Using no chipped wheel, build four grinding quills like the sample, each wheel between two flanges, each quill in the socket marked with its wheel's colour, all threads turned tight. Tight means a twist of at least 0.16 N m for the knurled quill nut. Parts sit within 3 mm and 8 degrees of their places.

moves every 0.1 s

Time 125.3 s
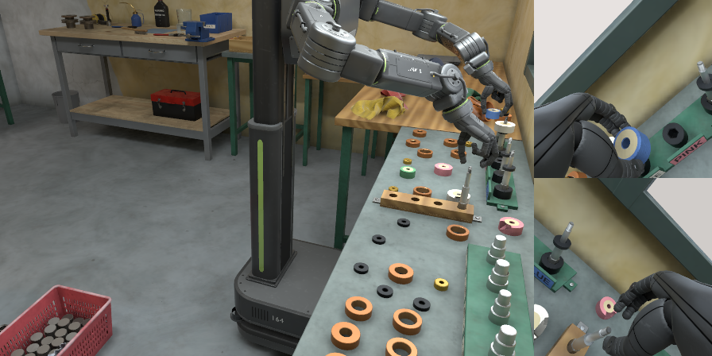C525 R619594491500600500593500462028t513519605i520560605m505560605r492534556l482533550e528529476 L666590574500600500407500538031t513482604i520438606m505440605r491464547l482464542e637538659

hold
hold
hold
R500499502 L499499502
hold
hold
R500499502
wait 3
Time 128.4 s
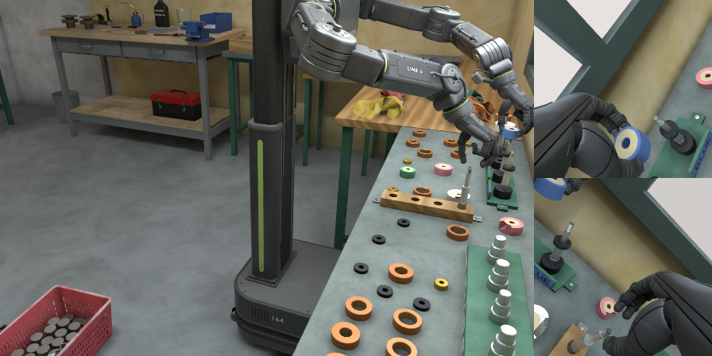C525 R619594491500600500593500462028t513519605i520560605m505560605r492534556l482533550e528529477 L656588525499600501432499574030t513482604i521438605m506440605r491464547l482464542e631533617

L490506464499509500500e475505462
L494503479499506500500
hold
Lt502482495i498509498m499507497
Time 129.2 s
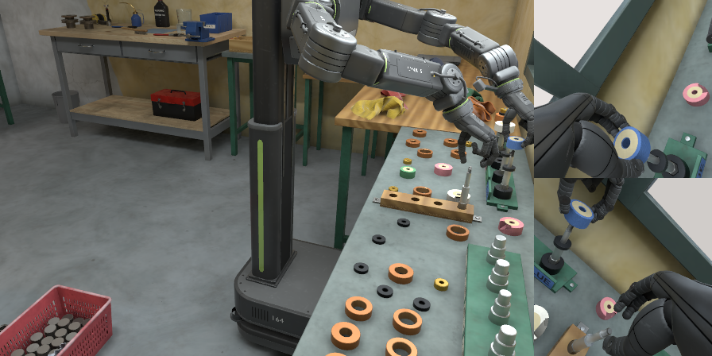C525 R619594491500600500593500462028t513519605i520560605m505560605r492534556l482533550e528529476 L654590515500600500439500579031t513482605i520438606m505440605r491464547l482464542e625534607

L499499502
L500504503499500501500
L501509504499500502500t501483496m500507498
L501513504
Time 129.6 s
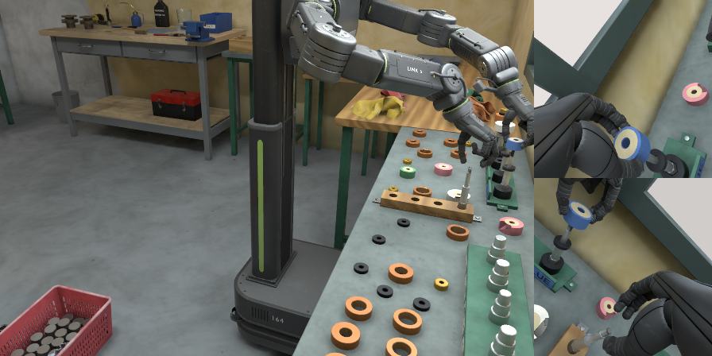C525 R619594491500600500593500462028t513519605i520560605m505560605r492534556l482533550e528529476 L654591515499600499439500579031t513482605i520438605m505440605r491464547l482464542e625535607

L501515504
L500521503
L499526503
L499526502
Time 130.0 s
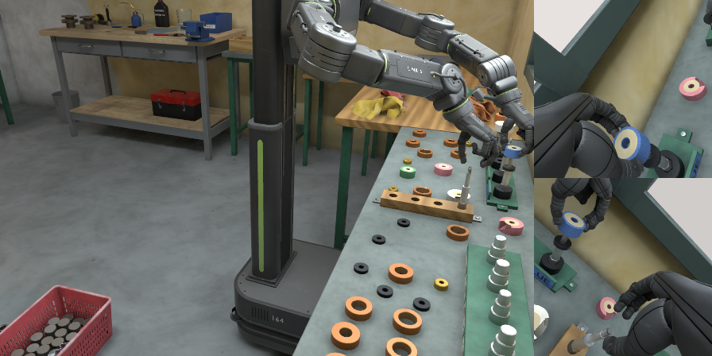C525 R619594491500600500593500462028t513519605i520560605m505560605r492534556l482533550e528529476 L655597515498600499439500579030t513482605i520438605m505440605r491464547l482464542e623538607

L499524502
L499515502
hold
L499502502
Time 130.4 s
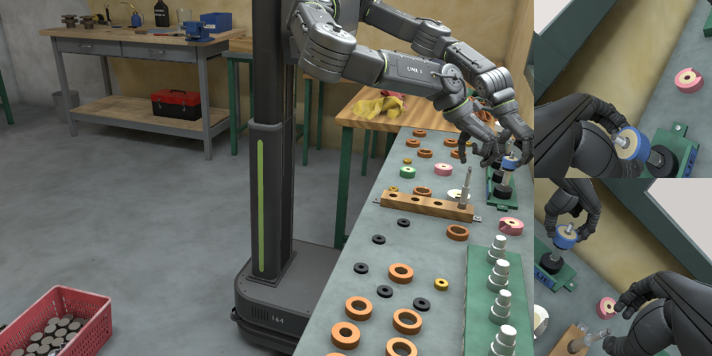C525 R619594491500600500593500462028t513519605i520560605m505560605r492534556l482533550e528529476 L655603515498600499439500579030t513482605i520438605m505440605r491464547l482464542e621542605

hold
hold
hold
R498508501 Lt501491498i499505499m500504499
R497517501 Lt501500500i500500501m500501500
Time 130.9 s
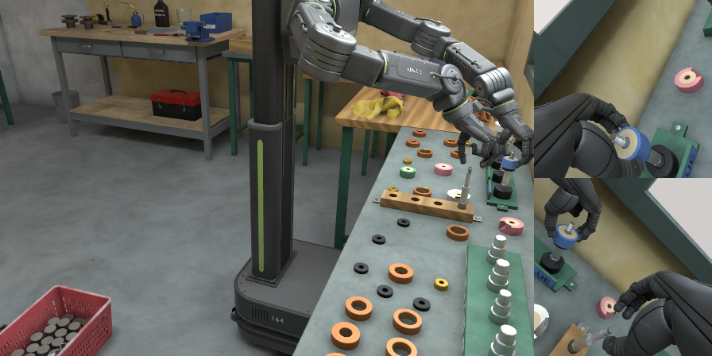C525 R619595491500600500593500462028t513519605i520560605m505560605r492534556l482533550e528529477 L655603515499600499439500579031t513482605i520438605m505440605r491464547l482464542e621542605

R497528501 Lt500501500i500499500m500499500
R498535501 L499499502t500501500i500498500m500498500
R499535502 L499495502t499502500i500498499m500497500
R499532501 L499489502t500502500i500497500m500497500
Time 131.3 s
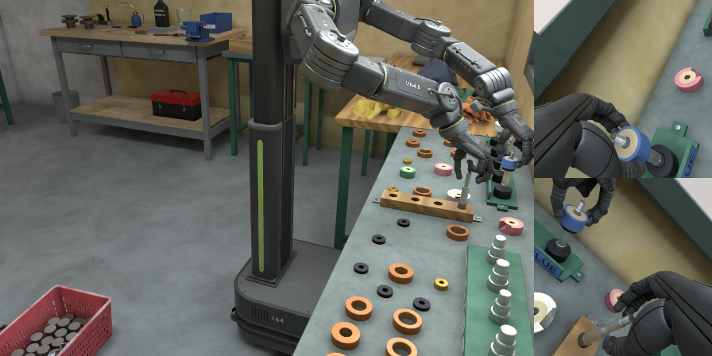C525 R618605491500600500593500462028t513519605i520560605m505560605r492534556l482533550e529533477 L655603515498600499439500579036t513485605i520435605m505437605r491464547l482464542e621542606

R499525502500500500500 L499479501t500508500i500493500m500493500r500501503l500501503
R499519502e507506502 L499471501t500507500i500495500m500493500l500501502
L499468502r500502506l500501504
R499505501 L499471502r500500504l501502503
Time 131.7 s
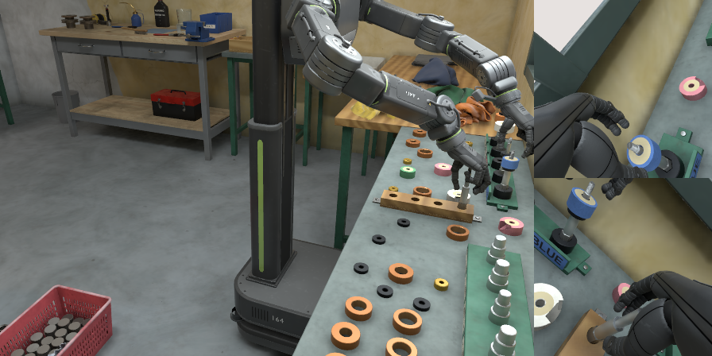C525 R618612491500600500593500462028t513519605i520560605m505560605r492534556l482533550e531536478 L655595515499600499439500579049t513491605i520430605m505430605r492466551l482466546e624538607

R500501501 L499480502r500500502l501501504
Lr500500502
Ll500501502
Ll500500501
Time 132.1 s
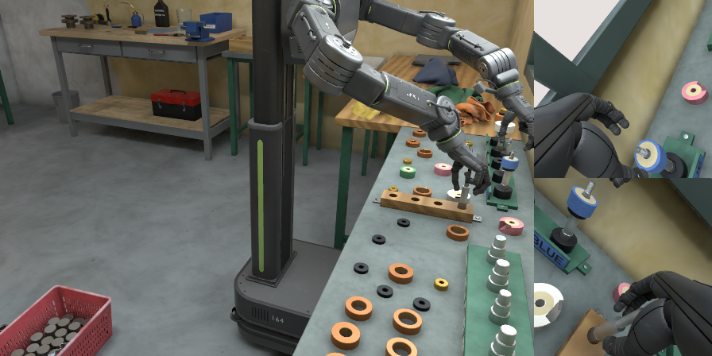C525 R618612491500600500593500462028t513519605i520560605m505560605r492534556l482533550e531536478 L655592515498600499439500579049t513492605i520430605m505430605r492466555l482467549e625536608

Lr500500502l500500501
hold
Rt500503500i500497500m500498500 Lt500503500i500497500m500497500
Rt500506500i500494500m500495500 Lt500504500i500496500m500496500
hold
Rt500505500i500494500m500495500
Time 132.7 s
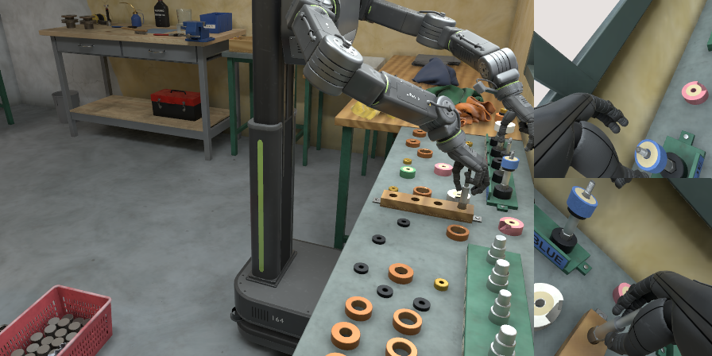C525 R618612491500600500593500462019t513524605i520555606m505556605r492534556l482533550e531536478 L655592515498600499439500579056t513495605i520427605m505426605r492466555l482467550e625536608

Rt500504500i500494500m500495500
Rt500504500i500494500m500495500
Rt500505500i500495500m500495500
Rt500500499i500499500m500495500
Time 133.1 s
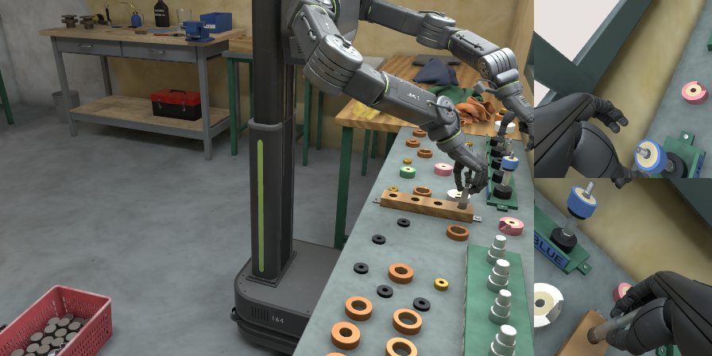C525 R618612491500600500593500462011t512527605i520550606m505550605r492534556l482533550e531536478 L655592515498600499439500579057t513496605i520426605m505426605r492466555l482467550e625536608

Rt500504499i499497499m500499500
Rt501510497i499494498m500498499r500500498l501500498
Rt501513496i499493497m500498498 L498498502
R499495502r500500497 L492497507500501500500e505497507
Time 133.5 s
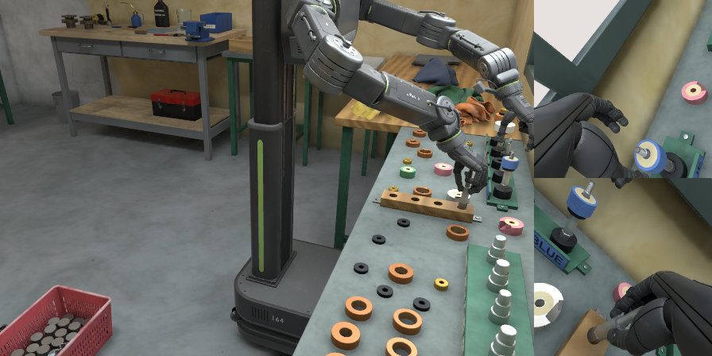C525 R618612491500600500593500462009t512528604i521550606m505550605r492534554l482533549e531536478 L654591515498600499439500579057t513496605i520426605m505426605r492466555l482467550e625536608

R499491502t502511497i498493498m500496498l501500498 L485495512e510496514
R500485501i498492498r500500498 L473495521500503500500e516497524
R500480502r500500498l500500498 L461497528500504500500e518499531
R499476501 L453504534500505500500e517503534
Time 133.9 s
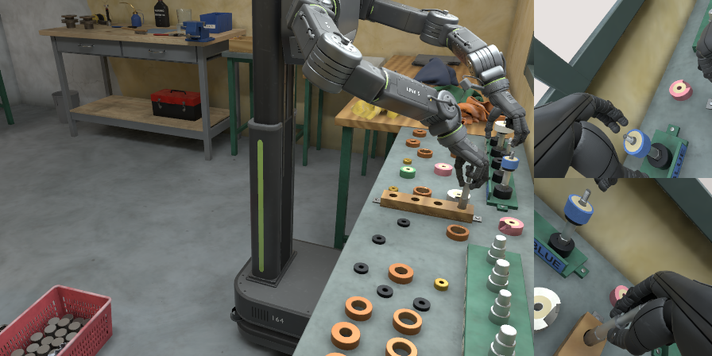C525 R618608491500600500593500462009t512528604i521550606m505549605r492534552l483533547e531534478 L646591521499600499442500581057t513496605i520426605m505426605r492466555l482467550e629535615

R499473502t502512496i498491497r500500498l500500498 L449511537500505500500e514508533
R500473505t502514495m500495498r500500498 L447519538500505500500e510512530
R503475512t503515495i498490496r500500498l500501498 L447523538500505500500
R507479528r500500498 L447527537501505500500
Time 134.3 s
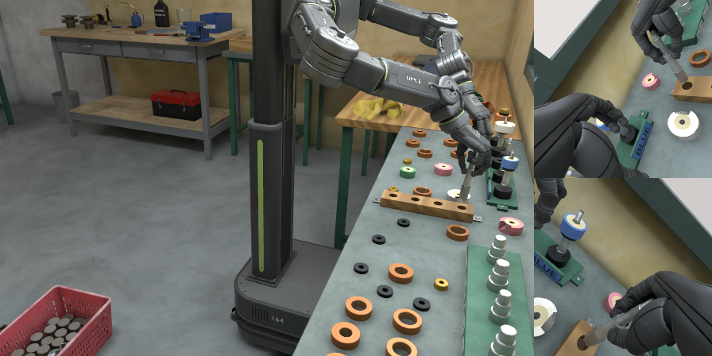C525 R619600493500600500593500462008t512529604i521550606m505549605r492534549l482533545e529532477 L630597532500600499446501584057t513496605i520426605m505426605r492466555l482467550e633538625

R511484544r500501498l500501498 L448529537501505500500
R516488557 L449531536501504501500
R521490563e543511509 L450532536500504501500e495525517
R525491565e551512513 L453532533500504500500e493524514
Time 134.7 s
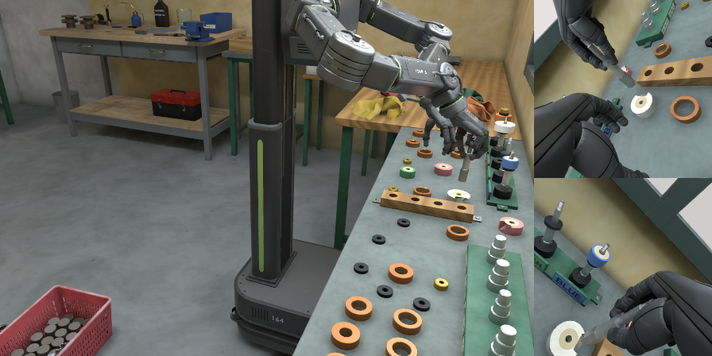C525 R624596510500600500593500462008t513529604i521549606m505549605r492535548l482534543e538534479 L614606543500600500450500587057t513496605i520426605m505426605r492466555l482467550e632546631

R529493565r499501499l500501499e556512518 L457531531500504500500e492523512
R532495564e559514524 L464526525500504500500
R536497562e560514529 L473520519
R541498559e562507533 L483512512
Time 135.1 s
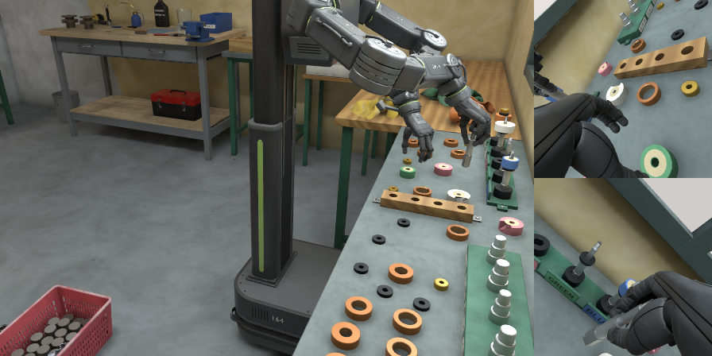C525 R634595530499600500593501462008t513529604i521549606m505549605r491535547l482535542e555538485 L603615550500600499453500588057t513496605i520426605m505426605r492466555l482467550e630553635

R545500556501500499500e564494537
R548502552e563488541
R551504548e557492545
R554505544e552499550
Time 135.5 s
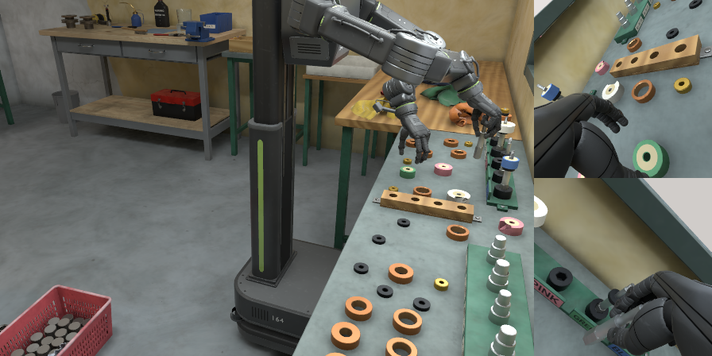C525 R649597546499600501592501462008t513529604i521550606m505549605r491535547l482535542e575536498 L602616551500600500453500589057t513496605i520426605m505426605r492466555l482467550e629554635

R556507540
R556509536
R553511531
R544510524t503515495i497489496r500501500
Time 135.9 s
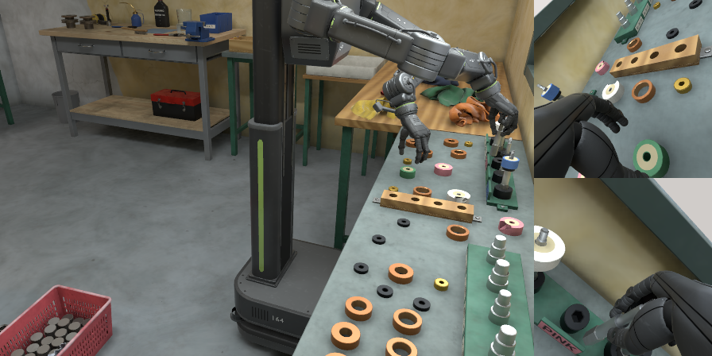C525 R667600558499600501593501462008t513529604i521550606m505549605r491535547l482535542e588538515 L602616551500600500453500589057t513496605i520426605m505426605r492466555l482467550e629554635

R533507518
R520504510
hold
hold
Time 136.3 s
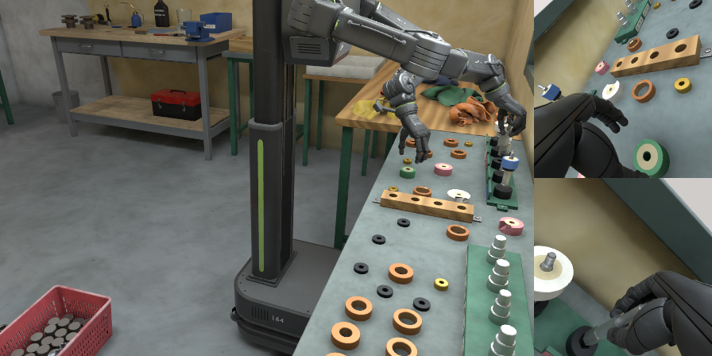C525 R673601561500600501593501462008t513529604i521550606m505549605r491536547l482535542e592540525 L602616551500600500454500589057t513496605i520426605m505426605r492466555l482467550e629554635

hold
hold
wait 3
R498499499
hold
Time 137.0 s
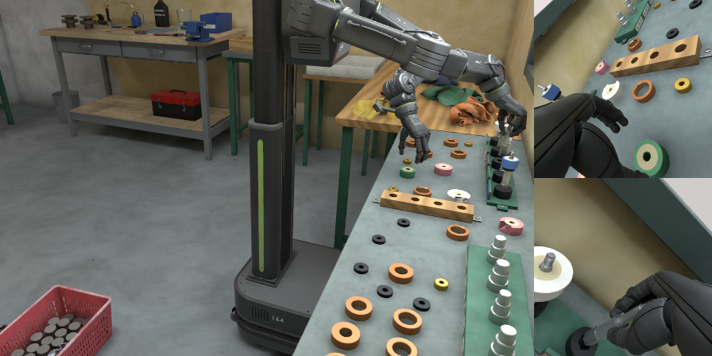C525 R674602561500600501593500462008t513529604i521550606m505549605r491536547l482535542e592540525 L602616551500600500454500589057t513496605i520426605m505426605r492466555l482467550e629554635

hold
hold
hold
R497504500500501498500
R495508500500502496500
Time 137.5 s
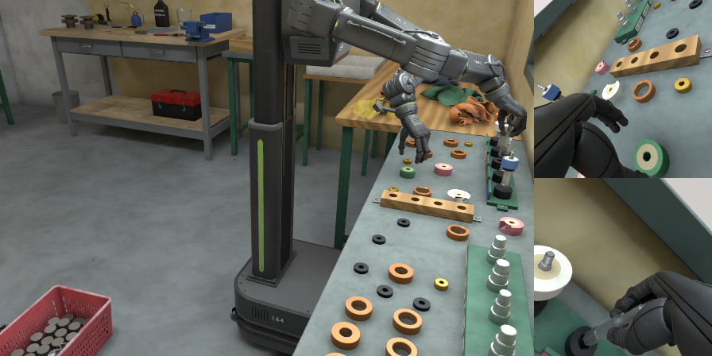C525 R673602561501600501592500462008t513529604i521550606m505549605r491536547l482535542e592540524 L602616551500600500454500589057t513496605i520426605m505426605r492466555l482467550e629554635

R495511500
R496512500
R498513500
R498514500
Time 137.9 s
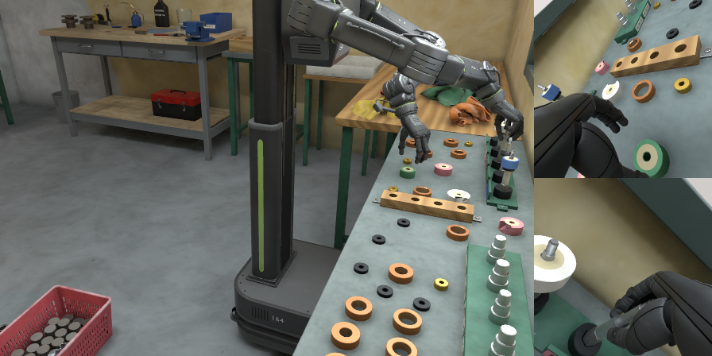C525 R673606561504600501592497460008t513529604i521550606m505549605r491536547l482535542e591543524 L602616551500600500454500589057t513496605i520426605m505426605r492466555l482467550e629554635

R499514500
R499514500t504515495i497488495m500496498
hold
R498505501
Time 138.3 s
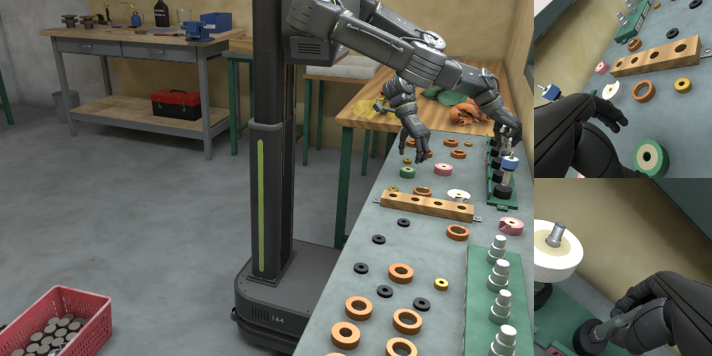C525 R673611561503600501592497460008t513528604i520550606m505549604r491536547l482535542e591545526 L602616551500600500454500589057t513496605i520426605m505426605r492466555l482467550e629554635

hold
hold
hold
R499500500500501500500t502511496i498491497m500497499 L500509500
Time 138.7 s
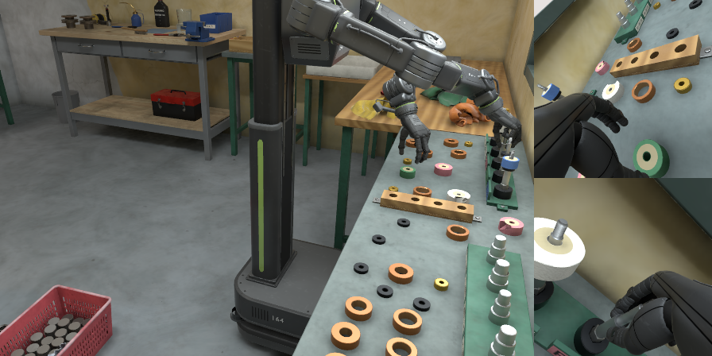C525 R673611561504600501592497461008t514529604i520550606m505549604r491536547l482535542e590546526 L602616551500600500453500589057t513496605i520426605m505426605r492466555l482467550e629554635

Rt501504499i499497499m500499500 L500518500
Rt500499500i500501500m500501500 L500526500
R499499500t500499500i500501500 L500528500
R499496500t500498500i500501500m500502500 L500525501
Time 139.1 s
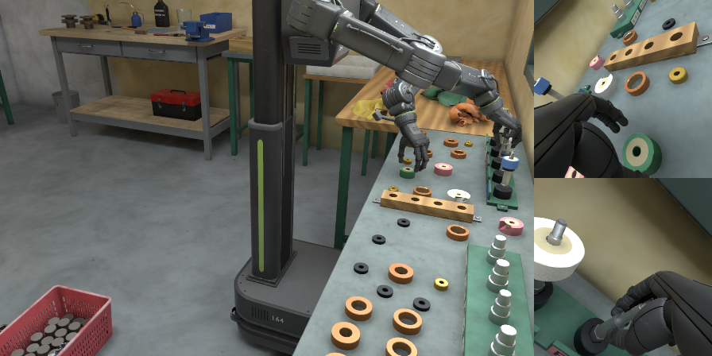C525 R673611561504600501591497460011t513527605i520552606m505550605r491536547l482535542e591546526 L602623551500600500454500589057t513496605i520426605m505426605r492466555l482467550e627558635

R499490500t500497500i500502500m500503500 L499520501
R499480500t500494500i500506499m500506500r500499501l500500501 L499512501
R499470500t500494500i500507499m500507500r500500503l501498502
R499462501r500498505l500499503 L499502500
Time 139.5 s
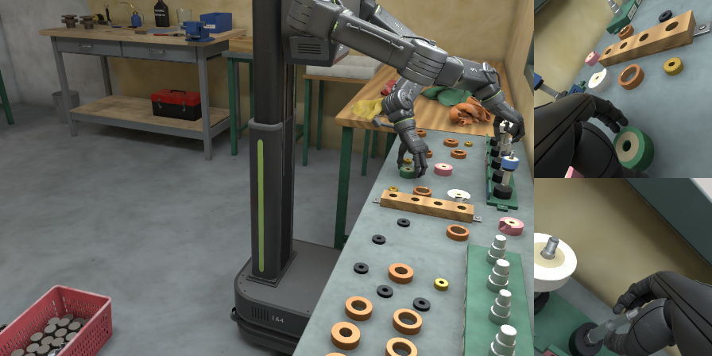C525 R673605561504600501591497460023t513521605i520558605m505556605r491536549l482534544e591544525 L602628551500600500454500589057t513496605i520426605m505426605r492466555l482467550e626560636

R499457500t499497500i500502500r500499503l500498505
R499460500m500502501r500498503 L499500500
R498467501r500499503e503482494
R499479501r500499503l501500502
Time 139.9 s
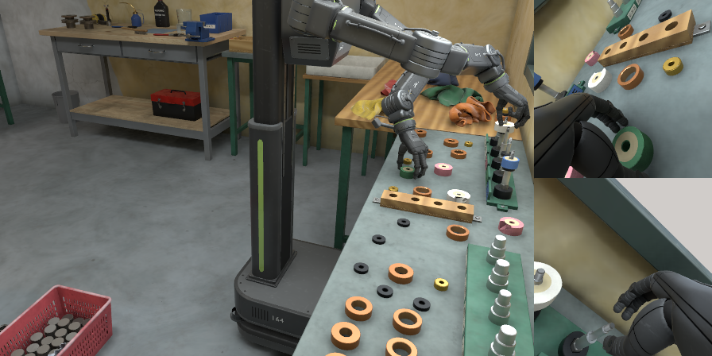C525 R673593561504600501591497460027t513519605i520559605m505559606r491534553l481533548e591538521 L602628551500600500454500589057t513496605i520426605m505426605r492466555l482467550e626560636

hold
R499495500r500500502
Rl500500501
hold
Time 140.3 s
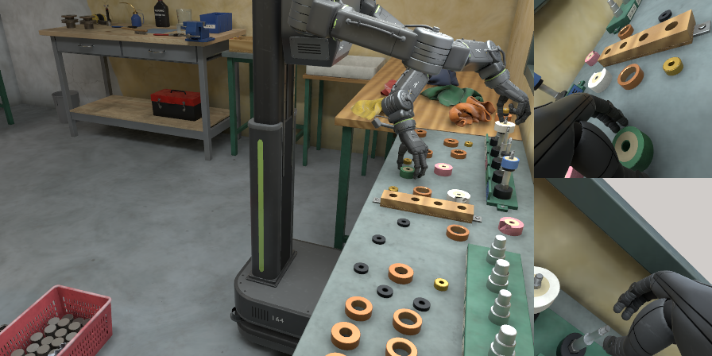C525 R673591561504600501591497460027t513519605i520559605m505559606r491533555l482533550e592536521 L602628551500600500454500589057t513496605i520426605m505426605r492466555l482467550e626560636

hold
Rt500498500i500503500m500502500 Lt500497500i500503500m500503500
Rt500493500i500507500m500507500 Lt500492500i500509500m500508500
Lt500488500i500512500m500512500
Lt500499500i500501500m500502500
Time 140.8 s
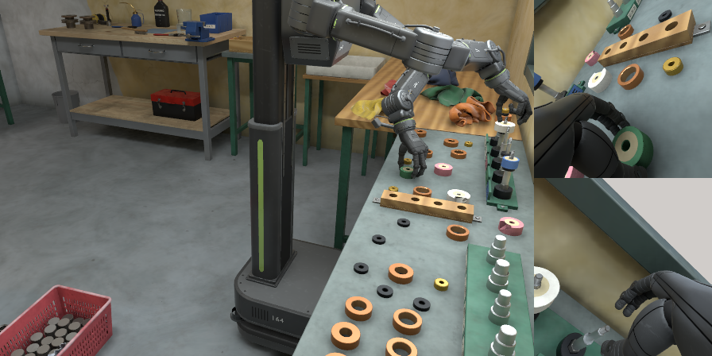C525 R673591561504600501591497460039t512514605i520565605m505565606r491533555l482533550e592536521 L602628551500600500454500589041t513488605i520435605m505435605r492466555l482467550e626560636

Lt500493499i500502500m500502500r500500499
Lt501484497i499507499m500506498r500500497l500500498
Lt502473493i499515497m500513496
Lt502475494m500512497l501500498
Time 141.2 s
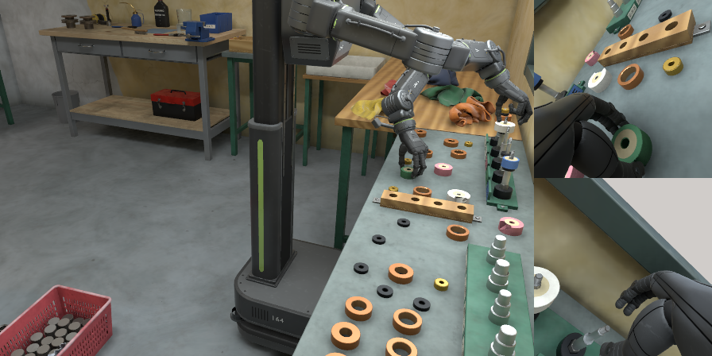C525 R673591561504600501591497460041t512513605i520566605m505566606r491533555l482533550e592536521 L602628551500600500454500589036t513484604i520435605m505436604r492466553l482467548e626560636

R498499499 Lt502475493i499516497m500513497r500500498l501499498
R493499492500501500500 Lt501482496i499512498m500509498r500500498
R486498482500503500500 L499499500500501500500i499511498m500508498r500500498l500500498
R476497468501507499500 Lr500500498l500500498
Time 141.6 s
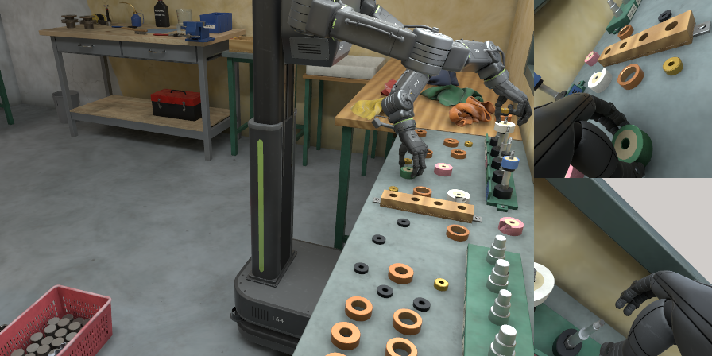C525 R670591558504600501591497458041t512513605i520566605m505566606r491533555l482533550e591536519 L602628551500600500454500589036t512485604i521436605m505437605r492466551l482466546e626560636

R468495456501510499500e476492459 Lt502482496i498510498r500500498
R461494447502512499500e472479453
R458494442502512500500e468474452 L499498500t502483497i499510499m500507499r500499498l500499498
R456496440502513500500e462478453 L499492501e504493497
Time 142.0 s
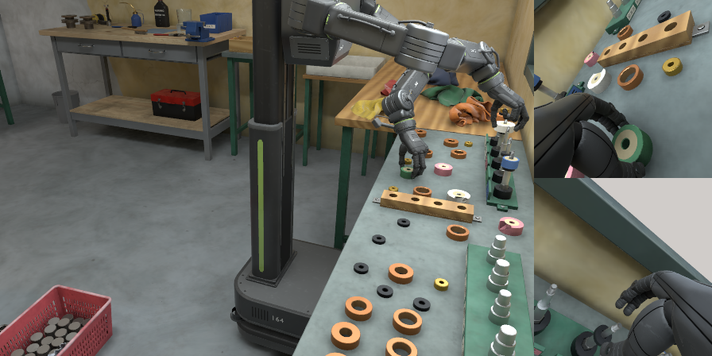C525 R660590541505600502585496447041t512513605i520566605m505566606r491533555l482533550e582532505 L602628551500600500454500589037t513485604i520435605m505436605r492465548l482466544e626560636

R455499439502513500500e458486456 L501484500500499499500
R455501439502513500500 L512474498500495499500r500499499
R454503439502513500500 L526467494500491500500t501484497i498509498m500506498
R455504439502514499500 L540461491501487500500t501483496i498510498m500507498
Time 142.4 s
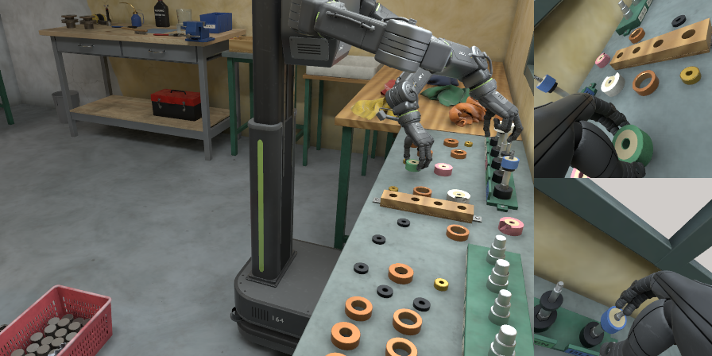C525 R646590521506600504577497436041t512513605i520566605m505566606r491533555l482533550e569529491 L607620550500600500449500586037t513485605i520436605m505437605r492464547l482465543e628556635

R455506439502514499500e448498471 L550457489501484500500t501482496e514473498
R456508440502514499500e448497475 L557455488500481500500t502479495i499511498m500508498e513472496
R456510440501513499500e449497479 L559455487500480500500t502478494i499512497m500509497e511472495
R456512441501513499500e449499483 L561457487500479500500t502477494m500510497e509474493
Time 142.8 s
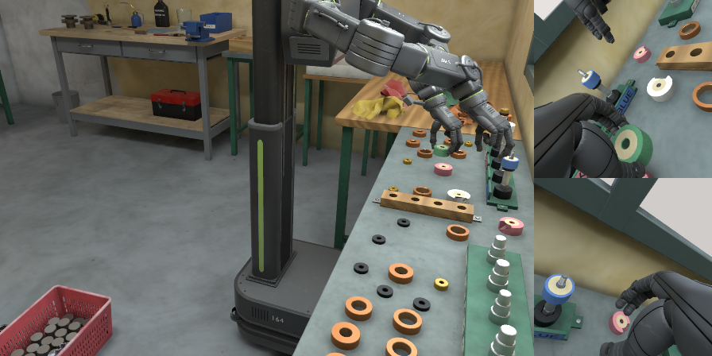C525 R633593502509599505566498425041t512513605i520566605m505566606r491533555l482533550e552528482 L624606546500600500433500574036t513485604i520436605m505437605r492464547l482465543e632548635

R456513441501513499500 L562459487500480500500e507475490
R456514441501513499500 L563460487500479499500i499513498e505477487
R456515441501513499500 L565463486500479499500e503478483
R456515442501513499500 L565469486500478499500e499482479
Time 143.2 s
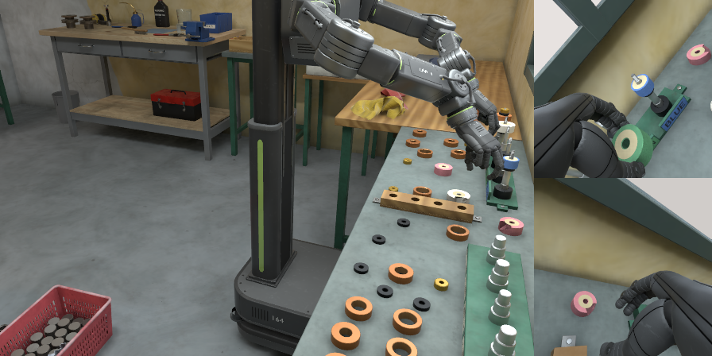C525 R620598483511599505555498417041t512513605i520566605m505566606r491533555l482533550e536528477 L645594541500600500418499557036t513485604i521436605m505437605r492464547l482465543e634541631

R456516442501513498500 L563476487500479499500t502479495i498512498m500509498e496486475
R457515442501513498500 L554485489500482499500e494490476
R456516441501513498500 L541493492500486499500t502481496i498511498m500508498
R457517442501513498500 L526497495t502482496i499511498
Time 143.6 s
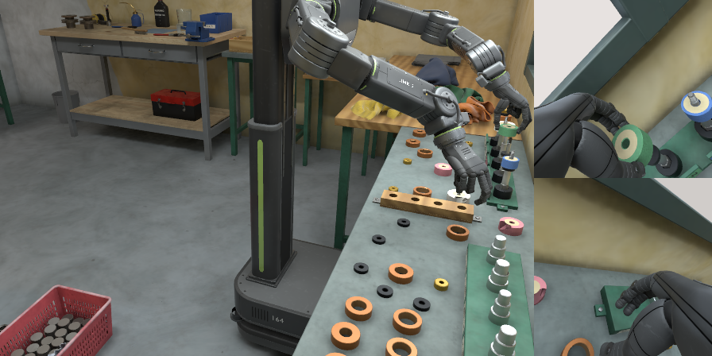C525 R607603463513599505543499410041t512513605i520566605m505566606r491533555l482533550e523527476 L662590538500600501409499541036t513485604i520436605m505437605r492464547l482465543e633537624

R456517442501513498500
R457518442501513498500 L504499501499498500500t501482496
R457518442500513498500
R457518442500513498500
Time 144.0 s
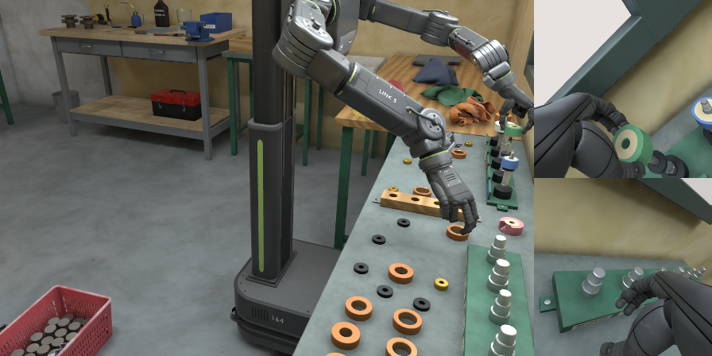C525 R594609445516599505530500404041t512513605i520566605m505566606r491533555l482533550e516527476 L664589537500600500408500538036t513485604i520436605m505437605r492464547l482465543e633536622

R457518443500513498500
R457519443500513498500 L500499501500500499500
R457519443500512498500
R458519445500512498500
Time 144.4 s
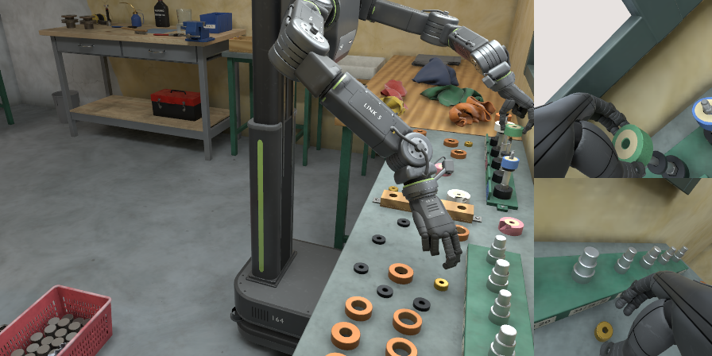C525 R581616426519598503516500401041t512513605i520566605m505566606r491533555l482533550e514528477 L664589537500600500408500538036t513485604i520436605m505437605r492464547l482465543e633537622

R461518448500512499500
R468515457499510499500
R476511467499508499500e518510500
R485506480e513508500
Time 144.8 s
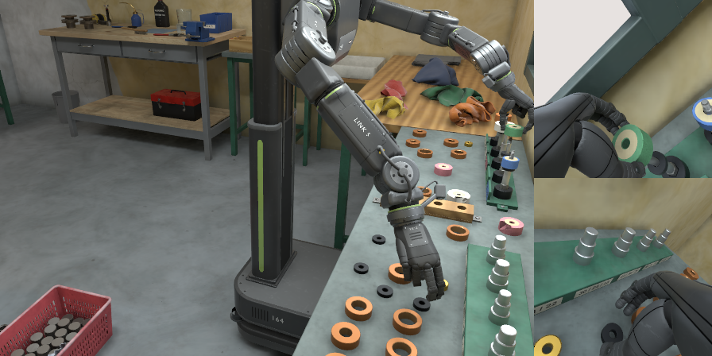C525 R571621412521598502506500400041t512513605i520566605m505566606r491533555l482533550e517532477 L664589537501600500408500538036t513485604i520436605m505437605r492464547l482465543e633536622

Re509504500 L499499502
hold
hold
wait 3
R499499503
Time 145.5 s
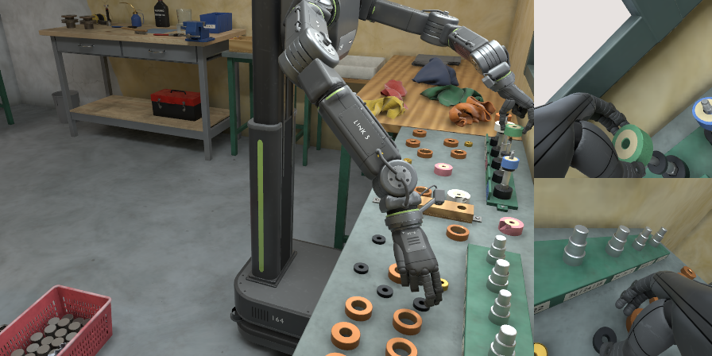C525 R570621410521598501505500400041t512513605i520566605m505566606r491533555l482533550e519533477 L664589537501600500408500538036t513485604i520436605m505437605r492464547l482465543e633536622

R500499504
hold
hold
hold
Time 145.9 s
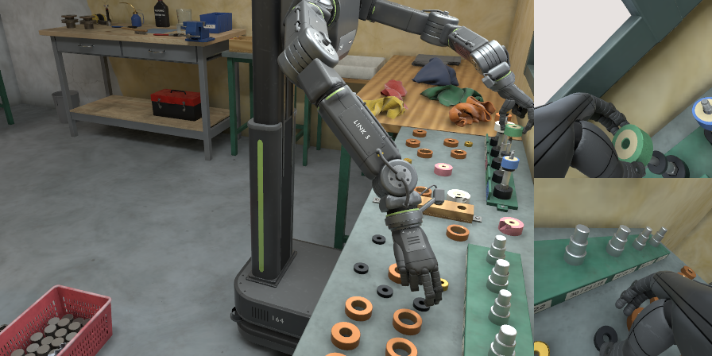C525 R571622410521598501505500400041t512513605i520566605m505566606r491533555l482533550e519532477 L664589537501600500408500538036t513485604i520436605m505437605r492464547l482465543e633536622

hold
Ri499501500
Rt500495501i498506501m499493498
Rt500487501i496515501m499480485
Rt500481500i495517500m499473469
Rt500482498i495517498m500480464
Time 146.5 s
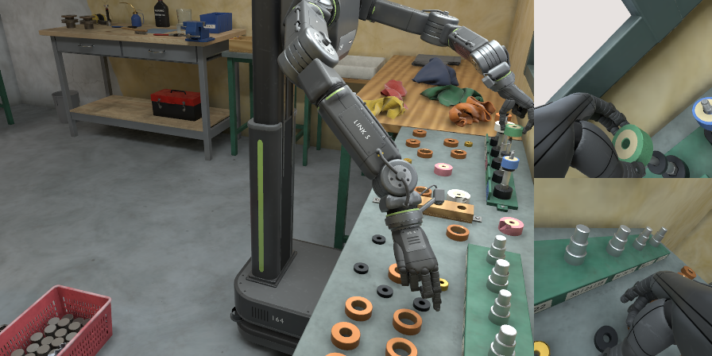C525 R571622410521598501505500400051t512498605i516582606m504542584r491533555l482533550e519532477 L664589537501600500408500538036t513485604i520436605m505437605r492464547l482465543e633536622

Rm501489475
Rm501497489
Rm501498494
Ri499502499m500500496
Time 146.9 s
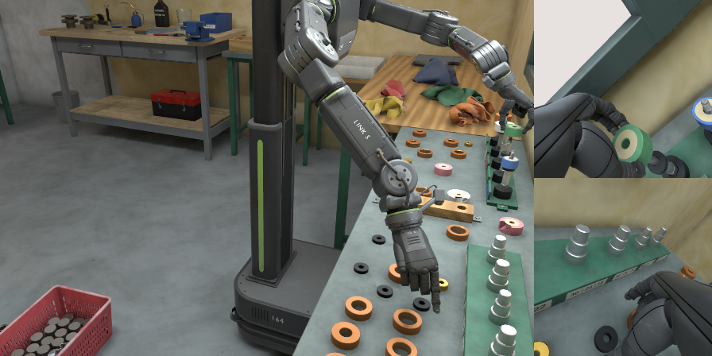C525 R571622410521598501505500400059t512490603i513587605m505536565r491533555l482533550e519532477 L664589537501600500408500538036t513485604i520436605m505437605r492464547l482465543e633536622

Rt500504501i499495501 L500501503
Rt500508500i499489495m500500498 L500505505
Rt501511496i500488491m500500499 L500509506
Rt500513489i500492489 L500511505
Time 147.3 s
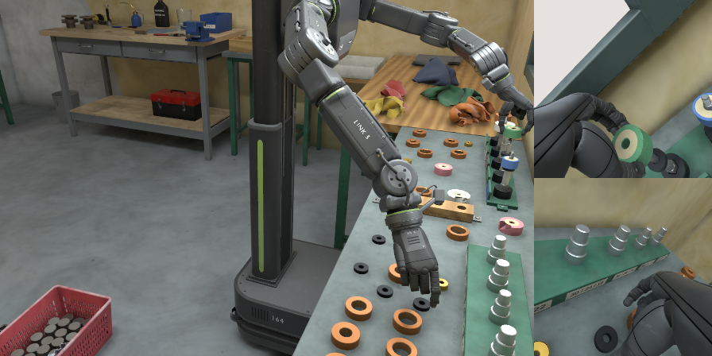C525 R571622410521598501505500400042t513500602i513573600m505536562r491533555l482533550e519532477 L664591538501600500408500538036t513485604i520436605m505437605r492464547l482465543e633537623

Rt500512487i500492489 L500512503
Rt500511490i500497494 L499514502
Rt500504495i500496496 L499518502
Rt500503498i500498499 L499522502
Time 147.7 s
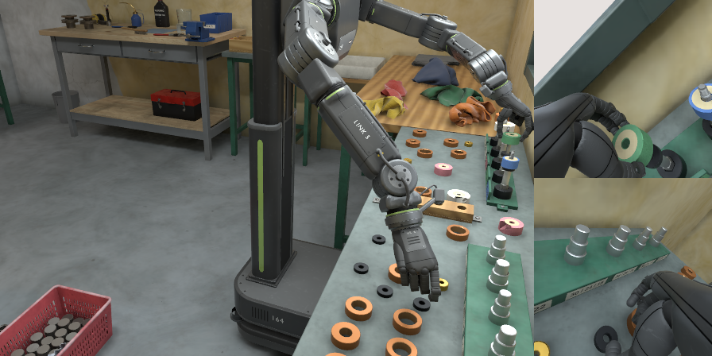C525 R571622410521598501505500400028t513511591i513568592m505536562r491533555l482533550e519532477 L664596539500600500408500538036t513485604i520436605m505437605r492464547l482465543e632540623

Rt500503499i501495499 L499523502
Rt500501500i500498500 L499522501
L499516501
hold
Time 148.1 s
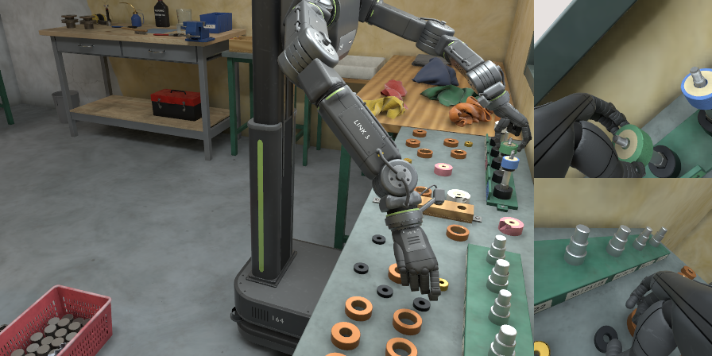C525 R571622410521598501505500400026t513512591i513565591m505536562r491533555l482533550e519532477 L664603538500600500408500538036t513485604i520436605m505437605r492464547l482465543e630543622

R499498502500501500500 L499504502
hold
Lt500487498i499508499m500506499
R500499502500500500500 Lt500485497i499509499m500507498
